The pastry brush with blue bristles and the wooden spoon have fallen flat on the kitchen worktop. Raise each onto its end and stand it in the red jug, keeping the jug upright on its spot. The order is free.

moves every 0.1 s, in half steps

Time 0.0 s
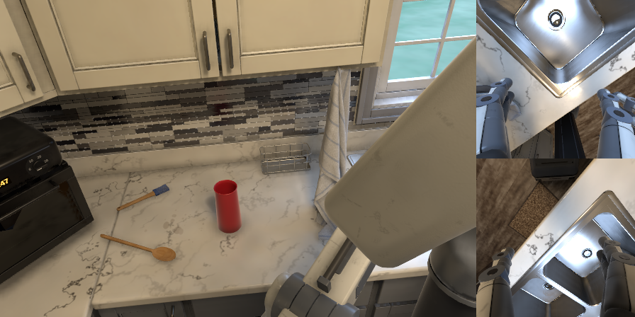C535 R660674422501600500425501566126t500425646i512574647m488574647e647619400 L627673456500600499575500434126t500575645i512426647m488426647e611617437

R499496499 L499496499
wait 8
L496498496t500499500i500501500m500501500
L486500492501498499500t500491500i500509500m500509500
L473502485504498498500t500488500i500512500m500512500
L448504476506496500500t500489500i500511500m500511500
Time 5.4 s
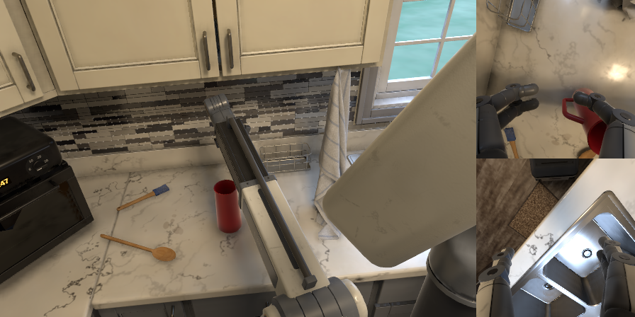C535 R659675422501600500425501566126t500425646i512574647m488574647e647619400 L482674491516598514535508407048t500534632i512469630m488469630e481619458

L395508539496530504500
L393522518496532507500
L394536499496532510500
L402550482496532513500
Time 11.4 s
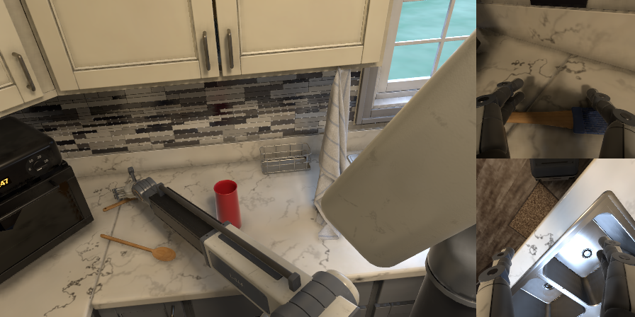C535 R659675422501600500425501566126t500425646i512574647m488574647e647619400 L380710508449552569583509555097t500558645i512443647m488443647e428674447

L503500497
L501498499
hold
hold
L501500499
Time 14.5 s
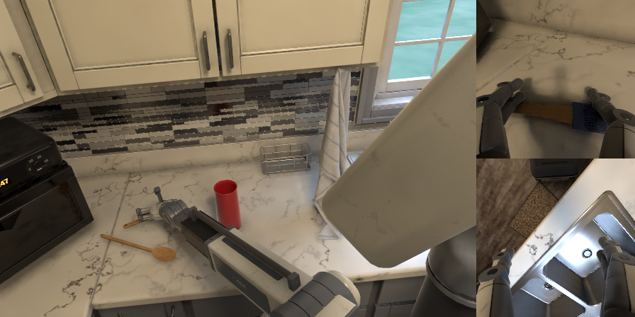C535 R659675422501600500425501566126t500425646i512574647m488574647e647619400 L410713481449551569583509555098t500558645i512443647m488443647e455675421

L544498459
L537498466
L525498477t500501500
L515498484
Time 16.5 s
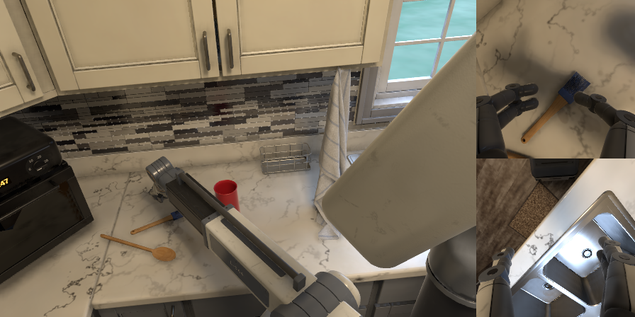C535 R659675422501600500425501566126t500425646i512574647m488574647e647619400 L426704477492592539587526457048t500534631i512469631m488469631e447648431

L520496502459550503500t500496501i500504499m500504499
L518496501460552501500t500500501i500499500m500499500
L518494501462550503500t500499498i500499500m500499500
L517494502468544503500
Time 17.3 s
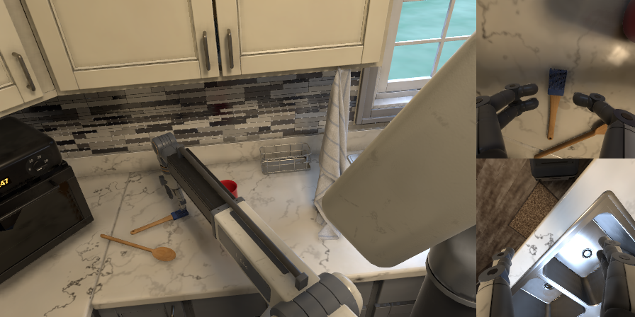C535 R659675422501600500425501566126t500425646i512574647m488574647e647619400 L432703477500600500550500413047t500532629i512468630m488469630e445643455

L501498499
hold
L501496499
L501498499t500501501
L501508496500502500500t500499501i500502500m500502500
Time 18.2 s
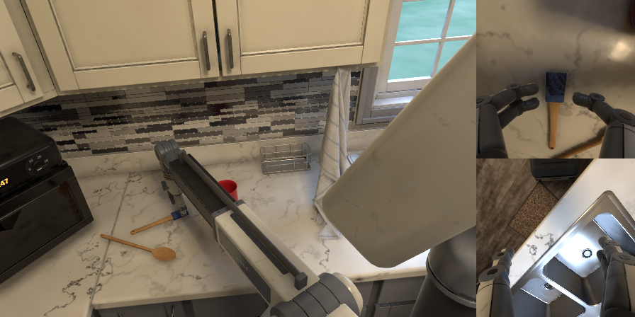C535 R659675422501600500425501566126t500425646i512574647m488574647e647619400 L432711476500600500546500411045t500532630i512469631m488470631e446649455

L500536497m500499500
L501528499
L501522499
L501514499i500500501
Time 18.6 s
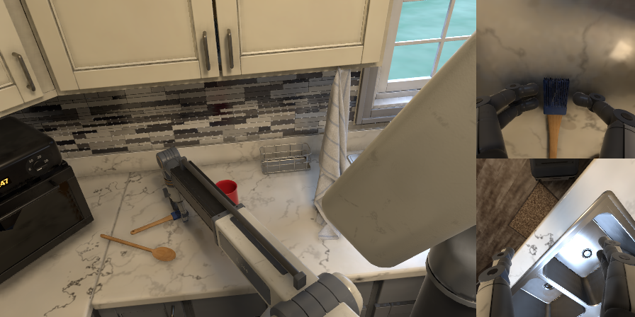C535 R659675422501600500425501566126t500425646i512574647m488574647e647619400 L432718476500600500545500411046t500532629i512469630m488469631e446655455

L500508497
hold
hold
Lt500494501i500504501m500504501
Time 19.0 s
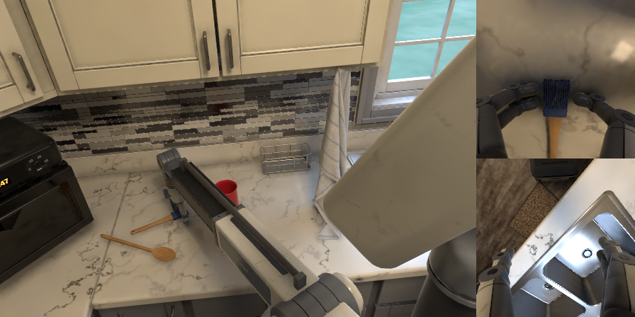C535 R659675422501600500425501566126t500425646i512574647m488574647e647619400 L432718476500600501545501411046t500532629i512469630m488469630e446656455

L500502497t500493501
Li500505500m500505500
L501502496t500496500i500505500m500505500
L501500496i500505500m500505500
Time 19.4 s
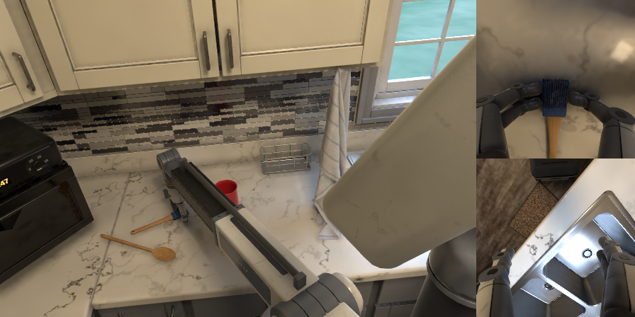C535 R659675422501600500425501566126t500425646i512574647m488574647e647619400 L432718476500600500545500411035t500526629i512474630m488474630e446655455

Li500505500m500505500
Lt500503500i500500501m500500501
Lt500498498i500503499m500503499
Lt500492496i500506497m500506497
Lt500488495i500509496m500509496
L501500499
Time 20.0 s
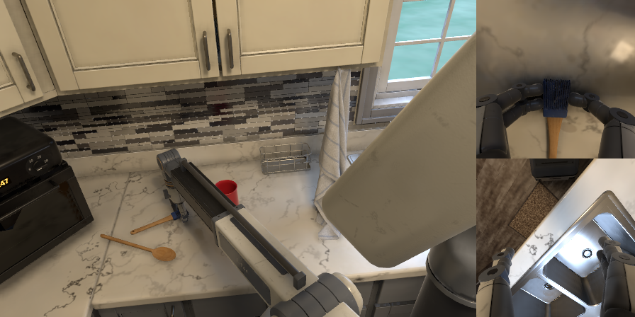C535 R659675422501600500425501566126t500425646i512574647m488574647e647619400 L432718476500600500545500411031t500525628i512476629m488477629e446656455

Lt500488496i500510497m500510497
hold
hold
Li500510497
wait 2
L501490499
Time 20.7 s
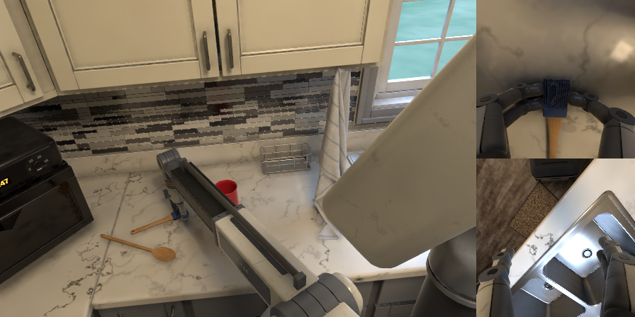C535 R659675422501600500425501566126t500425646i512574647m488574647e647619400 L432718476500600500545500411030t500524629i512477630m488477630e446656455

L503474500501500499500
L508448500504496490500
L517424499506492481500
L527404500510490469500
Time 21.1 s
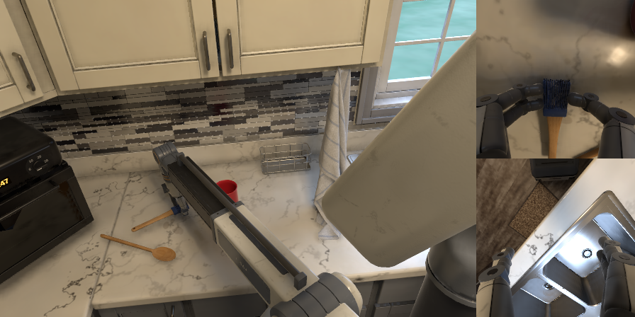C535 R659675422501600500425501566126t500425646i512574647m488574647e647619400 L434709477507600503548499412030t500524629i512477630m488477630e444648454

L535392500513486457500
L538384500514486450500
L538382500515486449500
L538382500514486447500
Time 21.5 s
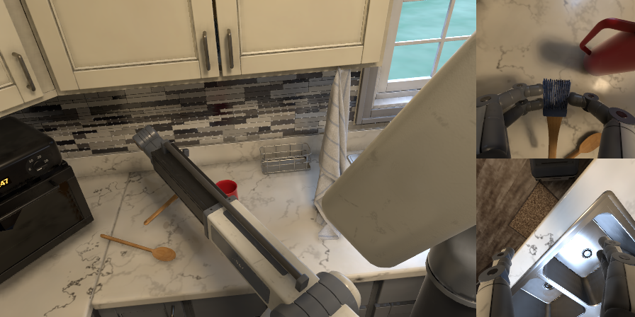C535 R659675422501600500425501566126t500425646i512574647m488574647e647619400 L443686478538591515555491417030t500524629i512477630m488477630e435632449

L537382499515484446500
L538382497516484444500
L538384494518486443500
L537384493516488441500
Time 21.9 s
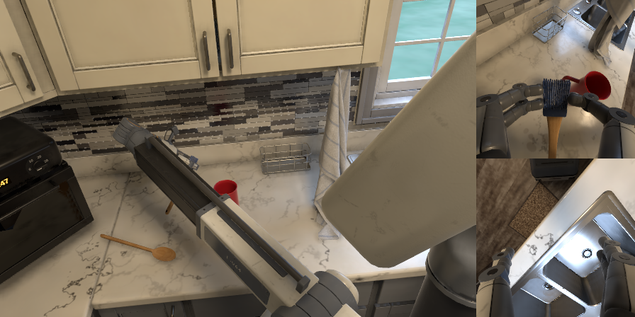C535 R659675422501600500425501566126t500425646i512574647m488574647e647619400 L452661478567568530557478421030t500524629i512477630m488477630e428623441

L538386494515488443500
L539386493514492444500
L542390493514496447500
L548412493514500453500
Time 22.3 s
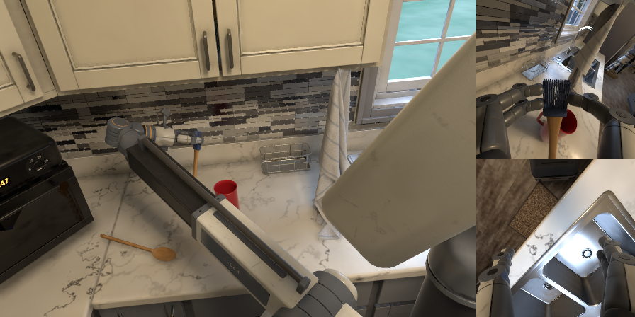C535 R659675422501600500425501566126t500425646i512574647m488574647e647619400 L460637478585535540551465422030t500524629i512477630m488477630e426620435

L551440493517504458500
L542470496515504470500
L527488498512502481500
L514496497
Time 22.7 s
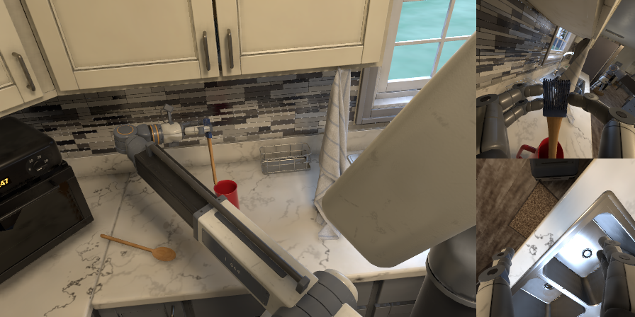C535 R659675422501600500425501566126t500425646i512574647m488574647e647619400 L469629477591511540541462417030t500524629i512477630m488477630e430625434

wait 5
L501498499
hold
hold
hold
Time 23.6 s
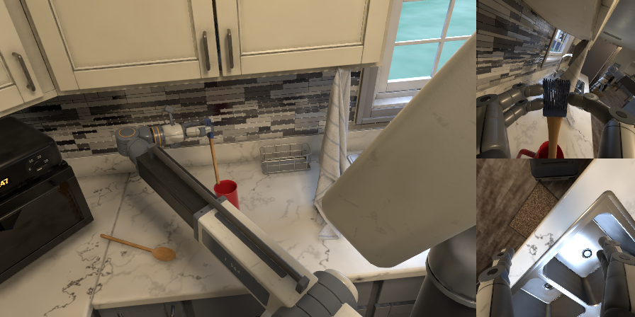C535 R659675422501600500425501566126t500425646i512574647m488574647e647619400 L469629477591510540541463417030t500524629i512477630m488477630e431627434

L515500495503500503500
L528508491507500504500
L543524477516502512500
L548542463526502522500
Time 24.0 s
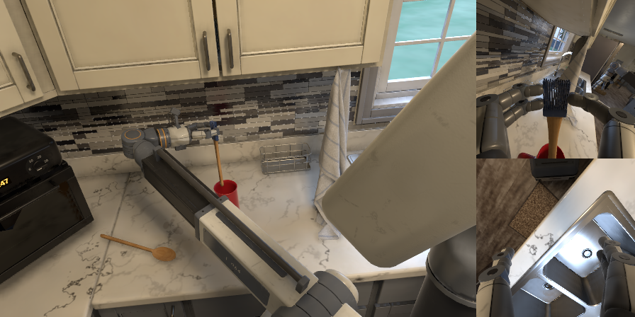C535 R659675422501600500425501566126t500425646i512574647m488574647e647619400 L474632475591511540542470414030t500524629i512477630m488477630e436628432

L544558453529502524500
L535572454526502525500
L524582460522502520500
L516586468516502515500
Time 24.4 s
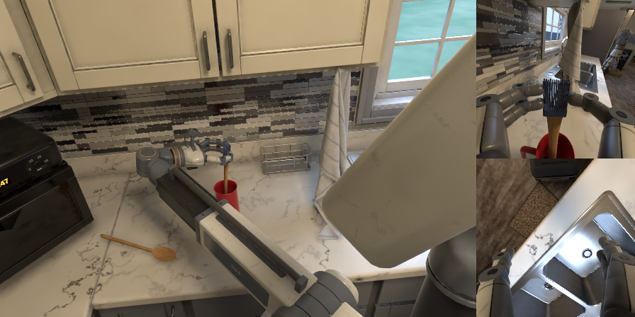C535 R659675422501600500425501566126t500425646i512574647m488574647e647619400 L482647467589518543544494411030t500524629i512477630m488477630e445638422

L506588479510502510500
L500584486
L497570492
L497554494
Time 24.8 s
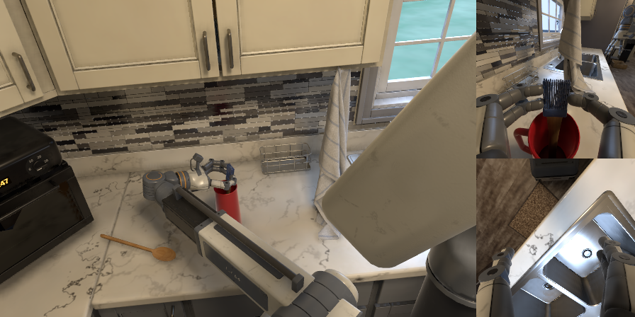C535 R659675422501600500425501566126t500425646i512574647m488574647e647619400 L483665463588520543544500410030t500524629i512477630m488477630e446652419

L497536497500500503500
L497520497
L500508497
hold
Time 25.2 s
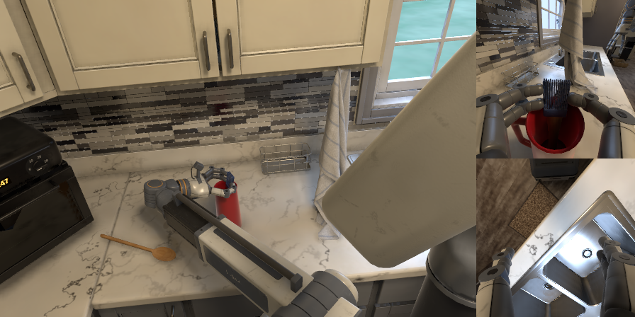C535 R659675422501600500425501566126t500425646i512574647m488574647e647619400 L482671463588520543544501410030t500524629i512477630m488477630e446657419

hold
hold
Lt500494498i500505498m500506498
Lt500499500i500501500m500501500
Lt500502500i500499500m500499500
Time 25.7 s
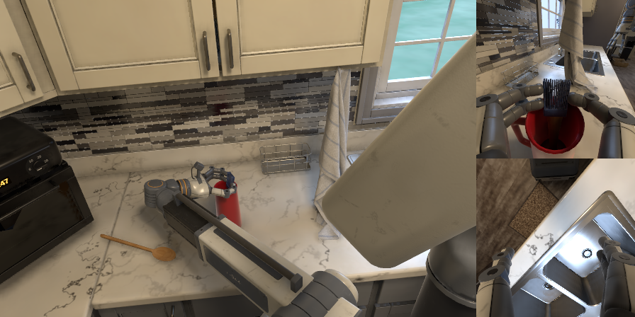C535 R659675422501600500425501566126t500425646i512574647m488574647e647619400 L482671463588521543544501410032t500525630i512476630m488476631e446656419

Lt500503500i500497500m500497500
Lt500503500i500496500m500496500
Lt500506501i500493500m500493500
Lt500505500m500492500
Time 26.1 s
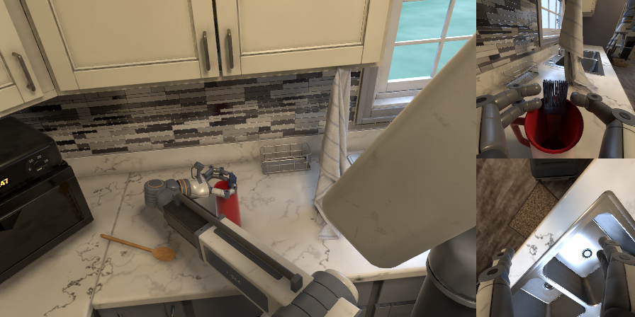C535 R659675422501600500425501566126t500425646i512574647m488574647e647619400 L482671463588521543544501410041t500530630i512471630m488472630e446656419

Lm500493500
Lm500494500
hold
Lm500498500
hold
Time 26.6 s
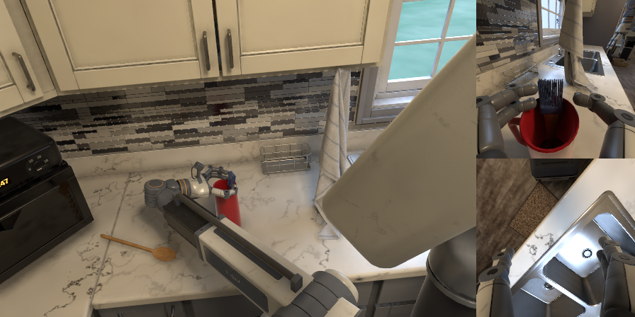C535 R659675422501600500425501566126t500425646i512574647m488574647e647619400 L482671463588521543544501410048t500533629i512468630m488466630e446656419

L493496496m500500501
L481492491m500501500
L460484479500502506500
L432478464501502517500m500502500
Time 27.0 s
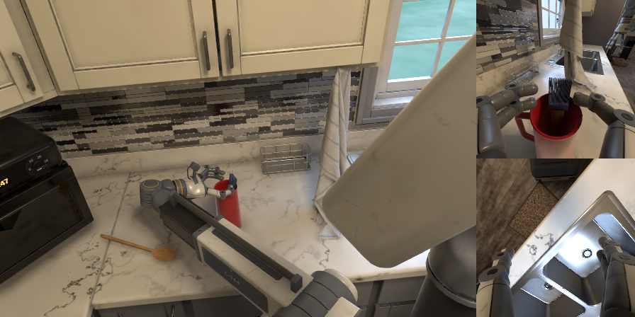C535 R659675422501600500425501566126t500425646i512574647m488574647e647619400 L478670461588522542543501410048t500533629i512468630m488466631e442655417

L411482458500502535500m500502500
L405496458500506555500m500502500
L405518461499514565500
L404540468497520565500
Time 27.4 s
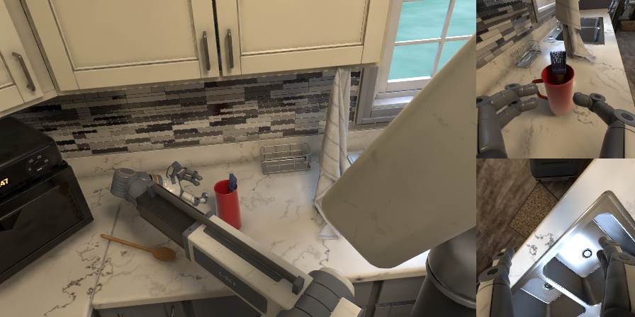C535 R659674422501600500425501566126t500425646i512574647m488574647e647619400 L458671453577551539536516408047t500533629i512468630m488468631e431641413

L403554472495524564500
L404562474494530562500
L406562472491534560500
L406558472488536560500
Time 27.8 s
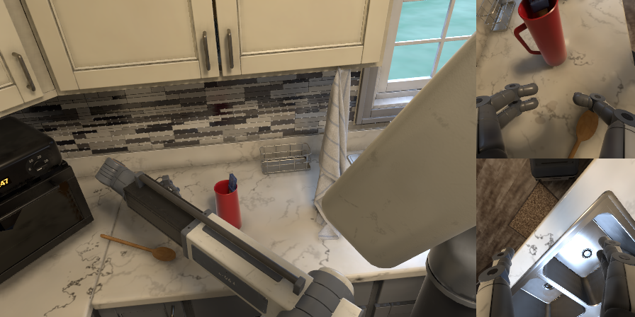C535 R659674422501600500425501566126t500425646i512574647m488574647e647619400 L437684447554582522508521403047t500533629i512468630m488468631e424636417

L404556471488536560500
L406556469488536560500
L413554470489534556500
L426546474490530548500
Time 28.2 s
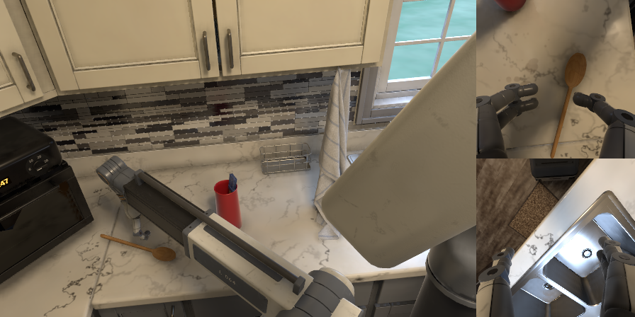C535 R659674422501600500425501566126t500425646i512574647m488574647e647619400 L416697440520598505476510403047t500533629i512468630m488468631e423638420

L444536481493524537500
L466524487495516526500
L481512494496508516500
hold
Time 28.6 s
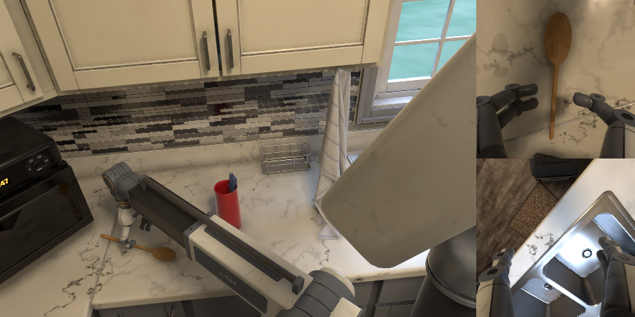C535 R659674422501600500425501566126t500425646i512574647m488574647e647619400 L407703437501600500463500407047t500533629i512468630m488468631e425642421

hold
hold
hold
L504510498t500497500i500504500m500504500
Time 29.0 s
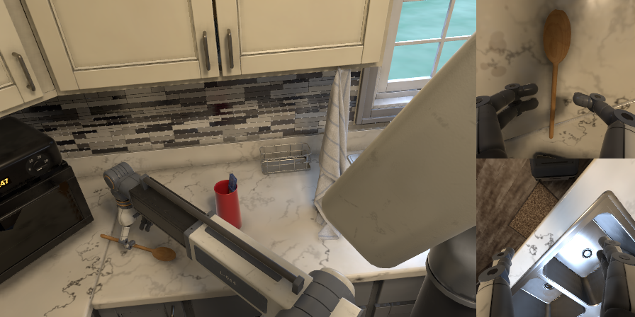C535 R659675422501600500425501566126t500425646i512574647m488574647e647619400 L407703437500600499463499407047t500533629i512468630m488468631e426642421

L510522498503502500500t500489500i500512500m500512500
L510534498m500512500
L507542498t500495500i500505500m500505500
L506544500t500498500i500504500m500505500
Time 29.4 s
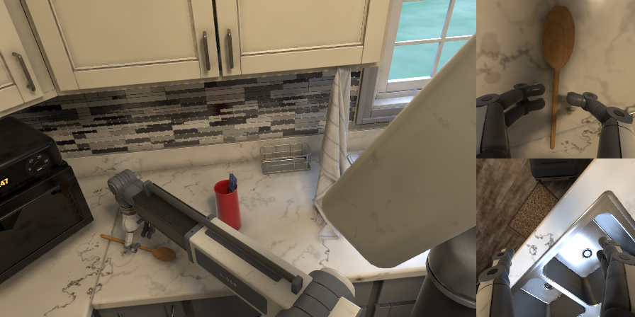C535 R659674422501600500425501566126t500425646i512574647m488574647e647619400 L408710437500600500462500407028t500523630i512478630m488479631e427649420

L504538498
L501530499t500499500i500503500
L500522497t500497500m500501500
L500514497t500500499m500501499
